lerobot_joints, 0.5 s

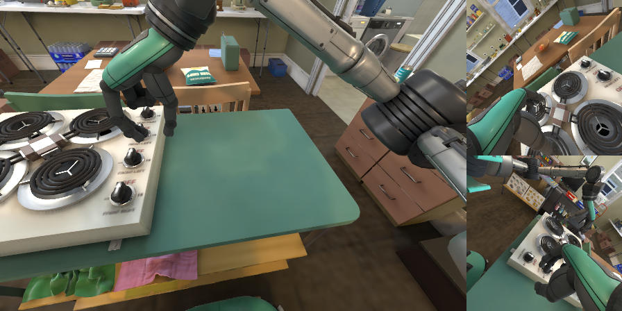R joints 102 24 -63 102 102 -80 -10, 426 69 1016, -3 0 -100, 1 100 0, 28, tips 15 25 125, 24 68 125, 6 69 125, -10 40 66, -21 40 60. L joints 89 82 -47 109 81 -84 25, 517 380 1024, 0 0 -100, -100 0 0, 96, tips 15 12 123, 21 -106 124, 4 -106 125, -13 -107 122, -28 -104 102. Torso joints 154. Base. Head -10 33. Camera 193 -15 1192, 67 -14 -73, -17 -98 4
{"right_j1.pos": 101.9, "right_j2.pos": 24.1, "right_j3.pos": -62.5, "right_j4.pos": 102.0, "right_j5.pos": 102.0, "right_j6.pos": -80.3, "right_j7.pos": -9.5, "right_grip.pos": 29, "right_thumb_x.pos": 14.8, "right_thumb_y.pos": 25.4, "right_thumb_z.pos": 124.6, "right_index_x.pos": 24.0, "right_index_y.pos": 68.5, "right_index_z.pos": 125.3, "right_middle_x.pos": 6.1, "right_middle_y.pos": 68.6, "right_middle_z.pos": 125.3, "right_ring_x.pos": -9.9, "right_ring_y.pos": 40.1, "right_ring_z.pos": 65.7, "right_little_x.pos": -21.1, "right_little_y.pos": 39.5, "right_little_z.pos": 59.5, "left_j1.pos": 89.4, "left_j2.pos": 82.0, "left_j3.pos": -46.9, "left_j4.pos": 109.4, "left_j5.pos": 81.3, "left_j6.pos": -84.3, "left_j7.pos": 25.2, "left_grip.pos": 100, "left_thumb_x.pos": 15.0, "left_thumb_y.pos": 12.0, "left_thumb_z.pos": 123.1, "left_index_x.pos": 21.1, "left_index_y.pos": -105.7, "left_index_z.pos": 124.2, "left_middle_x.pos": 4.0, "left_middle_y.pos": -106.2, "left_middle_z.pos": 125.3, "left_ring_x.pos": -12.5, "left_ring_y.pos": -106.9, "left_ring_z.pos": 121.5, "left_little_x.pos": -28.1, "left_little_y.pos": -104.4, "left_little_z.pos": 102.2, "t1.pos": 153.9, "forward.pos": 0.0, "left.pos": 0.0, "turn_left.pos": 0.0, "pan.pos": -9.9, "tilt.pos": 33.0}

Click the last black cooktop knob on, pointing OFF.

{"right_j1.pos": 101.9, "right_j2.pos": 24.1, "right_j3.pos": -62.6, "right_j4.pos": 101.9, "right_j5.pos": 102.0, "right_j6.pos": -80.3, "right_j7.pos": -9.5, "right_grip.pos": 73, "right_thumb_x.pos": 14.7, "right_thumb_y.pos": 4.0, "right_thumb_z.pos": 124.7, "right_index_x.pos": 24.0, "right_index_y.pos": 89.2, "right_index_z.pos": 125.4, "right_middle_x.pos": 6.1, "right_middle_y.pos": 89.4, "right_middle_z.pos": 125.4, "right_ring_x.pos": -10.0, "right_ring_y.pos": 39.8, "right_ring_z.pos": 65.1, "right_little_x.pos": -21.7, "right_little_y.pos": 39.6, "right_little_z.pos": 59.0, "left_j1.pos": 89.4, "left_j2.pos": 82.0, "left_j3.pos": -46.9, "left_j4.pos": 109.4, "left_j5.pos": 81.4, "left_j6.pos": -84.3, "left_j7.pos": 25.2, "left_grip.pos": 100, "left_thumb_x.pos": 15.0, "left_thumb_y.pos": 12.0, "left_thumb_z.pos": 123.1, "left_index_x.pos": 21.1, "left_index_y.pos": -105.7, "left_index_z.pos": 124.2, "left_middle_x.pos": 4.0, "left_middle_y.pos": -106.2, "left_middle_z.pos": 125.3, "left_ring_x.pos": -12.5, "left_ring_y.pos": -106.9, "left_ring_z.pos": 121.5, "left_little_x.pos": -28.1, "left_little_y.pos": -104.4, "left_little_z.pos": 102.2, "t1.pos": 153.9, "forward.pos": 0.0, "left.pos": -0.1, "turn_left.pos": 0.0, "pan.pos": -9.9, "tilt.pos": 32.9}
